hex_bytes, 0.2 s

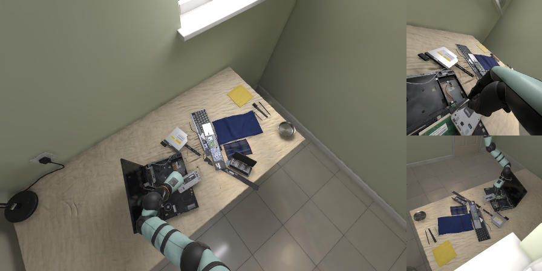R -148 896 114, 0 100 8, 59 -6 80, 0, tips 14 38 124, 21 53 126, 5 51 124, -12 43 55, -28 40 51. Base. Camera 1777, 0 93 38, 100 0 0

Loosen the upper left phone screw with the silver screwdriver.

7D781F80C847828B50FFF800800800800800800800800800800800800800800800800800800
